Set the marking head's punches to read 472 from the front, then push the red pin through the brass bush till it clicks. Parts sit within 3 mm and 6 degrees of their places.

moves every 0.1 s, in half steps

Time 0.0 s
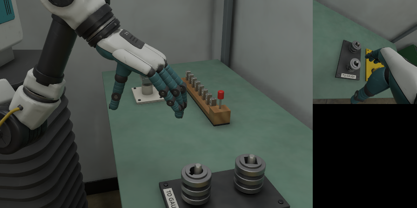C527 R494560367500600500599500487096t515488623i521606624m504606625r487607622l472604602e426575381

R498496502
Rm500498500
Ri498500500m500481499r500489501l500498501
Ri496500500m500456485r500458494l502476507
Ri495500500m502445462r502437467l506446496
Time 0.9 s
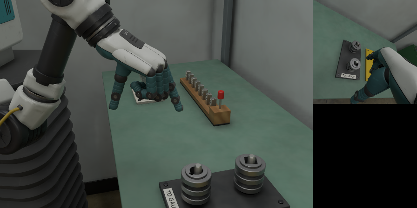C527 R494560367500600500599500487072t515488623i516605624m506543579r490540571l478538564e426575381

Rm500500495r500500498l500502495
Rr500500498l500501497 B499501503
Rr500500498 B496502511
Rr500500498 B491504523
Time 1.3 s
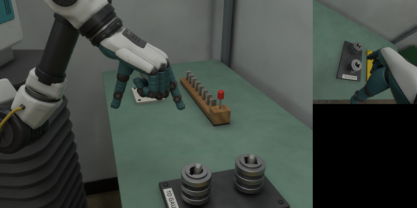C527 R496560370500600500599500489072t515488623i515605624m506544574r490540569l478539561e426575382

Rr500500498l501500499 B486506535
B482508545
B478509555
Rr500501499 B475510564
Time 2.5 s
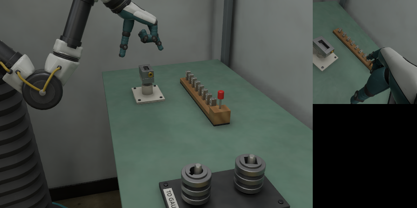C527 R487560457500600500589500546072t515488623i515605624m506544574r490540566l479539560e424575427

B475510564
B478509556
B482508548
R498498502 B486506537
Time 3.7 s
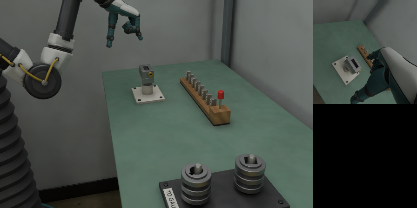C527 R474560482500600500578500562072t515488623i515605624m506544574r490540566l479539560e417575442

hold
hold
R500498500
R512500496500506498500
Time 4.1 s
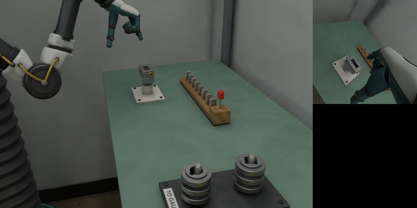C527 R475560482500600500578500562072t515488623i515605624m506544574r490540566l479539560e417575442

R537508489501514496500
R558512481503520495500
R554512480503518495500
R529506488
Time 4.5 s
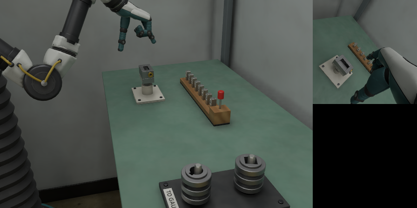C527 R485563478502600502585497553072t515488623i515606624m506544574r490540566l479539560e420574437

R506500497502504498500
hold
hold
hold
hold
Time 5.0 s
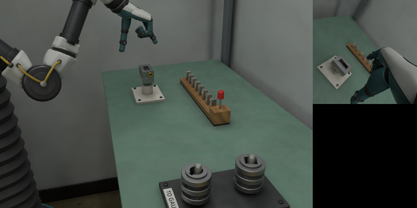C527 R485563478503600502585497552072t515488623i515606624m506544574r490540566l479539560e419574436

R498496500
R496494501
hold
hold
hold
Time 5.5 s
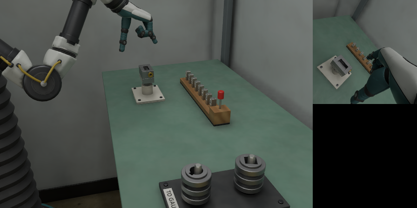C527 R485562478503600502585496552072t515488623i515606624m506544574r490540566l479539560e420574436

R507502505500502500500t500510501i500490501
R520510511500506500500t500512501i500489501
R528518514500508500500t500514501i500486501
R531520516500508498500t500512500i500487500
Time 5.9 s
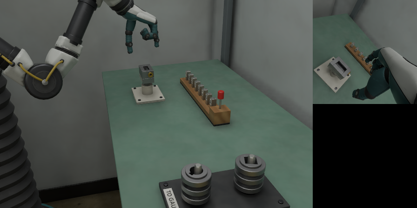C527 R489565480502600502587497549051t515501624i516591625m506544574r490540566l479539560e419574439

R535522517500508498500t500513500i500487500
R539524520500510498500t500513500i500488500
R543528520500510500500t500512500i500488500
R544528522500510500500t500510500i500488500
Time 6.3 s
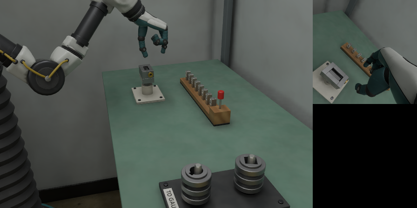C527 R498571484502600502590497543028t515517624i516575625m506543574r490540566l479539560e420573443

R546528522500510498500t500509500i500495500
R544528522500512498500t500503500i500496500
R543528520500512498500t500503500i499498500
R544528522500510498500t500502499i500496499
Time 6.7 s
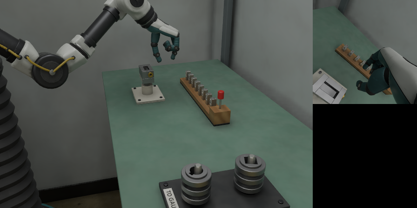C527 R507578488502600501593497536019t515523624i515570625m506543574r490540566l479539560e421570448

R546528522500510498500t501514497i501486497m500500498r500500498l500500498
R545528520500510498500t500504499i500496499m501500500r500500499l500500499
R543526520500512498500t501511498i501490498m500500498r500500498l500500498
R544526522500510498500t499494502i499507502m500500502r500500501l500499501
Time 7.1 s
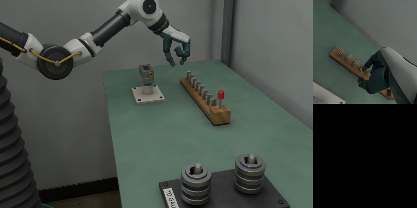C527 R517584492503600501596497529005t516532623i516560623m506543572r490540565l479540558e424565453

R544528522500510498500
R541528520500510498500
R539526518500512498500
R537524517502510498500
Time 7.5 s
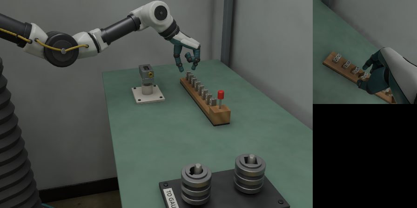C527 R526590496503600500597497523016t515525625i515568626m506543575r490540566l478539559e428558459

R528522514502508498500
R520520509500506498500
R513520508
R509516505
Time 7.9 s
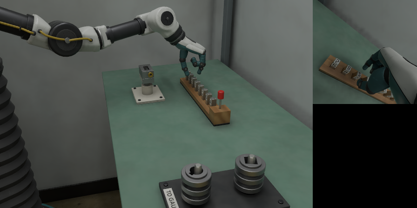C527 R530595498503600500598497520016t515525625i515568626m506543575r490540566l478539560e430551462

R504510501
hold
hold
hold
R496496501500502500500
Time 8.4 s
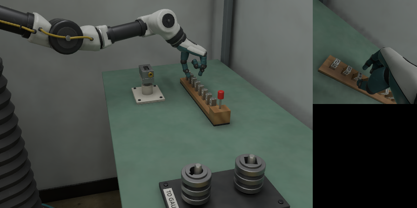C527 R531596498504600500598496519016t515525625i515568626m506543575r490540566l478539560e431550463

hold
hold
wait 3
R494494499
hold
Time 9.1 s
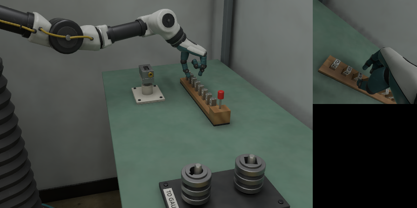C527 R531596499504600500598496519016t515525625i515568626m506543575r490540566l478539560e431550463

hold
hold
R498508500t500507500i500495500
R498520500
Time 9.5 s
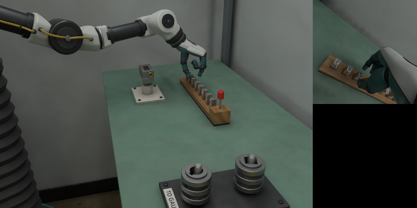C527 R531597499504600500598496519012t515528625i515566626m506543575r490540566l478539560e431550463

R496526501t500507500i500494500
R496522501t500506500i500494500
Rt500505500i500494500
Rt500501500
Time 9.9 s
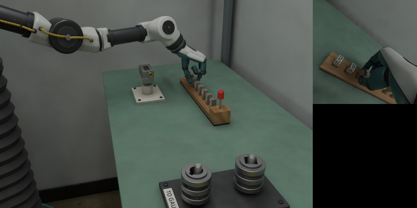C527 R531602499504600500598496519004t515533625i515561626m506543575r490540566l478539560e431549463

R496496499t501507498i501493498m500500499r500500499
Rt501514495i502487495m500500497r500500497l501501498
Rt502519493i503483493
Rm500500497r500500497l501501497
Rt502518493i503482493m500500497r500500497
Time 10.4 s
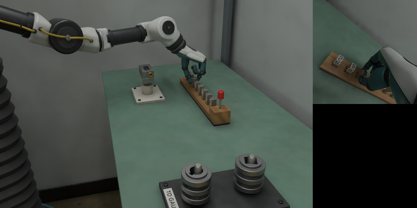C527 R531602499504600500598496519002t515534624i516560626m506544571r490540563l479540557e431549463

Rt502518494m500500497l500500498
Rm500500497r500500497l500500498
R496482501
R496456501m500500497r500501497l500501498
R486432498
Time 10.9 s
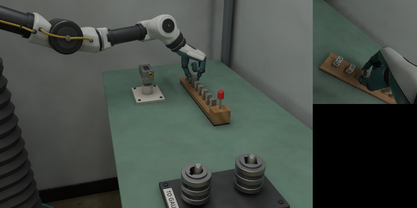C527 R531599499504600500598496519003t515534624i516560625m507544568r490540559l479540554e431550463

R467424493m500500497r500501497l500501498
R446428490
R428434488m500500497r500501498l500501498
R415438486
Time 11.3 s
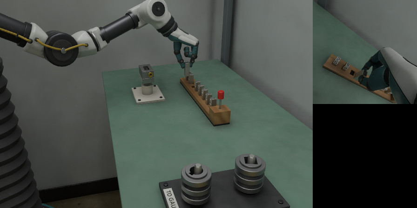C527 R522585497504600500598496519003t515534624i516560625m507544565r490541557l478541552e426559460

R407442485
R407446485m500501499r499502499
R411456485
R417466486
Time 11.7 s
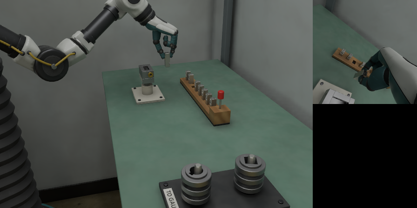C527 R505576494505600501598495518003t515534624i516560625m507545563r490543556l478542551e417569458

R428480488
R438490489
R446498490
R454500491
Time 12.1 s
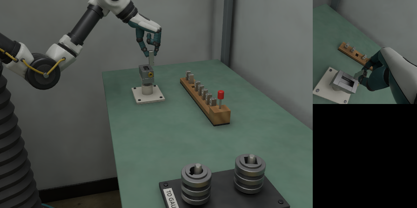C527 R492573491504600501598496519003t515534624i516560625m507545563r490543555l478542551e410574458

R471500496
R488498500
hold
hold
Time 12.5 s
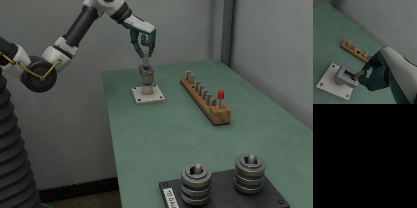C527 R489574490504600500598496519003t515534624i516560625m507545563r490543555l478542551e408576458

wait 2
R496496501
R496500501
R496504501
R498506500
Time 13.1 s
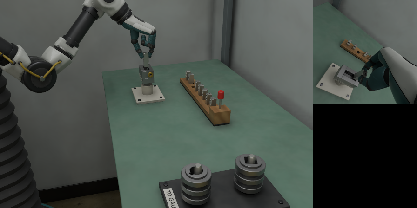C527 R489575490504600500598496519003t515534624i516560625m507545563r490543555l478542551e408576458

R498506500
R498506500
R496508501
R496508501
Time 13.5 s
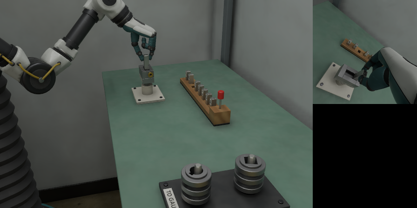C527 R489577490504600500598496519003t515534624i516560625m507545563r490543555l478542551e407577457

R496508501
R498508500
R498510500
R498510500
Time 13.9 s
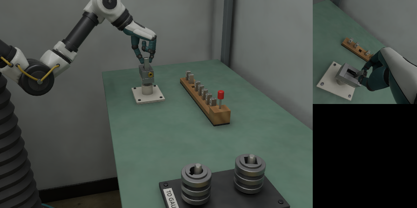C527 R489579490504600500598496519003t515534624i516560625m507545563r490543555l478542551e406578456

R496508501
R496508501500502498500
R496508501
R498508500
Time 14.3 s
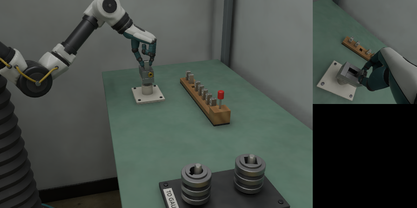C527 R489582490504600500598496518003t515534624i516560625m507545563r490543555l478542551e405579456

R498506500
R498504500
hold
hold
Rt502512496i502488496
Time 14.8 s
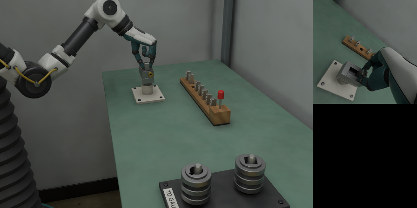C527 R489583490504600500598496518003t515534624i516560626m507545563r490543555l478542551e404579455

Rt500503499i500497499
Rt500498500i500501500
Rt500496500i500503500
Rt500493500i499506500m500500501r500499501l500500501
Rt500491500i499509500m500499505r500498504l501498503
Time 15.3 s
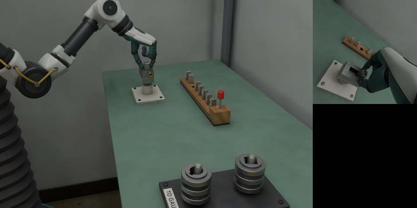C527 R489583490504600500598496518011t515529624i515565626m507545563r490543556l478542551e404579455

Rt500494500i499506500m500499504l501497504
Ri500503500m500499507r500498506l500499504
Rr500500504l500500502
Rm499501504r500500502l500500502
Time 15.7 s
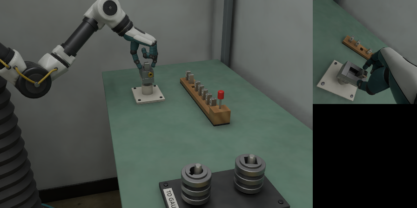C527 R489583490504600500598496518018t515524624i515570626m507543570r490541562l478540556e404579455

R496490501m499500502r500500502
R496472501m500500502r500500502l501500502
R504456499m500500502
R526450500m500500502r500500502l501500502
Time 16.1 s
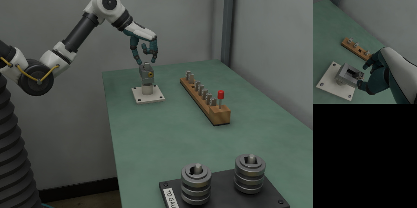C527 R490578490504600500598496518018t514524624i515570626m506544573r490541564l479540558e406578457

R552462498m500500502
R577486499
R591512499500498500500
R593532498l500500501
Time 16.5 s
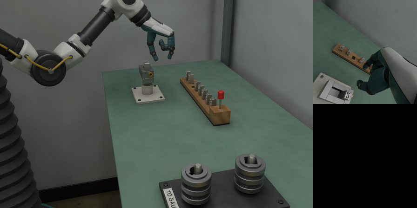C527 R506577490503600500598497519018t514524624i515570626m506543574r490541565l479539559e417571456

R591542499
R587548499502500500500
R585548500
R581548498
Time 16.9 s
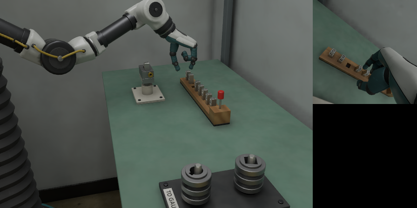C527 R524587490502600500598498519018t514524624i515570626m506543574r490541566l478539560e426562455

R569546500
R546542499
R524532500
R508516499
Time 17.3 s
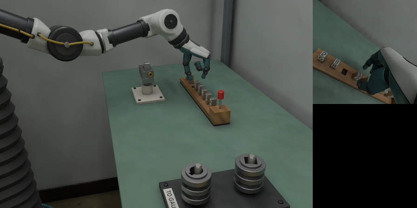C527 R533596490503600500598497519018t514524624i515570626m506543574r490541566l478539560e432553457

R500504500
hold
hold
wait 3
R496496503
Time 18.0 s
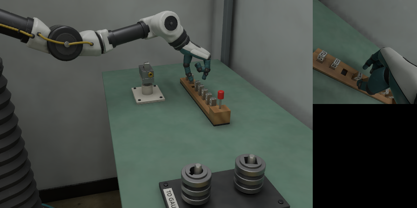C527 R533596490503600501598497519018t514524624i515570626m506543574r490541566l478539560e432553457

hold
hold
hold
R498508498t500505500i500493500
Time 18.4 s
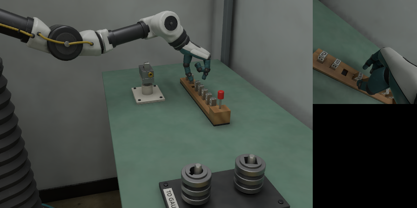C527 R533596490503600501598497519018t514524624i515570626m506543574r490541566l478539560e432553457

R498520498500498500500
R498526498t500505500i500493500
R496520501t501505500i501493500
R496510501t500504500i501493500
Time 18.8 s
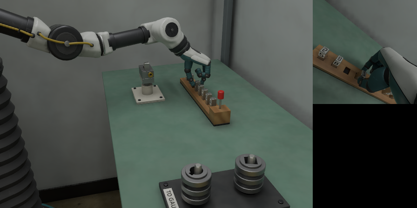C527 R533601490503600501598497520006t515531624i516560626m506543574r490541566l478539560e432552458

Rt500504500i501493500
Rt500502499i500495498
Rt501509497i502490496m500500498r500500499l500500498
Rt502516495i503484494m500500497r500500497l501500497
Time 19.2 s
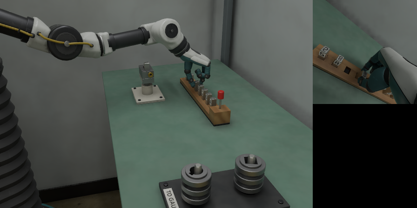C527 R533602490503600501598497520005t515531624i516558626m506544573r490541565l478539559e432553458

Rt502518494i503483493m500500497
Rm500500497r500500497l501501497
Rm500500497r500500497
Rm500500497l500500498
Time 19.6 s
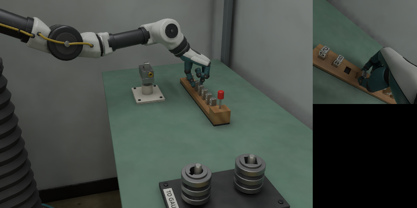C527 R533602490503600501598497520004t515532624i516557625m506544569r490541561l479540555e432553458

R496482501m500500497r500500497l500500498
R494454501
R482430503m500500497r500501497l500501498
R461420508
